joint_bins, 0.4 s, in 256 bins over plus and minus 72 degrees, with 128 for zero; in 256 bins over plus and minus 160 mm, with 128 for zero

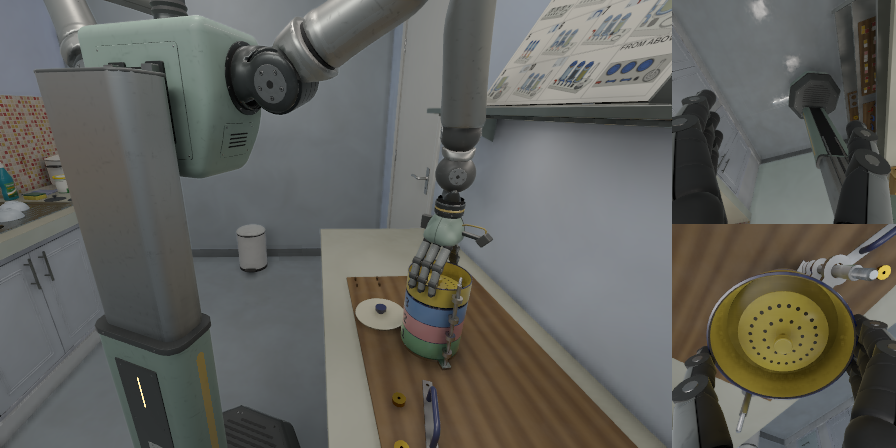R joints 14 124 -78 124 -23 2 -58, 160 -569 1020, 1 1 -100, -90 43 -1, 126, tips 0 -79 143, 23 70 146, 0 73 145, -23 70 146. L joints -8 140 22 113 -73 48 -136, 430 360 1371, 0 0 -100, 0 -100 0, 126, tips 0 76 145, 23 -74 147, 0 -74 147, -23 -74 147. Torso joints 906. Base. Camera -500 -547 1367, 88 31 -35, 34 -94 2

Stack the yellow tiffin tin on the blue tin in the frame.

128 126 127 127 129 127 128 243 128 128 128 128 128 128 128 128 128 128 128 128 128 128 128 128 128 128 128 255 128 128 128 128 128 128 128 128 128 128 128 128 128 128 128 128
